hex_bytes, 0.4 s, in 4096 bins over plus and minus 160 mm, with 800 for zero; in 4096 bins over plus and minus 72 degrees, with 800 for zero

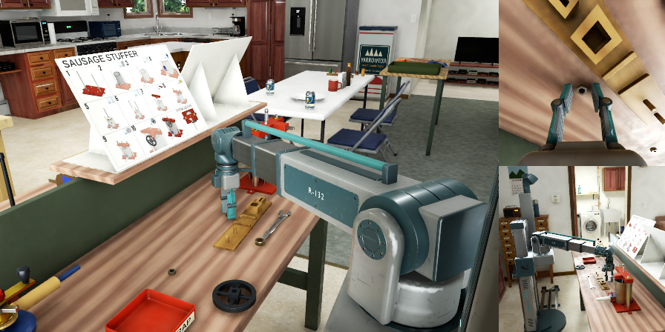R -65 586 1108, 0 100 0, 42 0 -91, 34. Base. Camera 603, 0 37 93, 100 0 0

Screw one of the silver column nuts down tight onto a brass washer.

800800800800800800E6A800800800
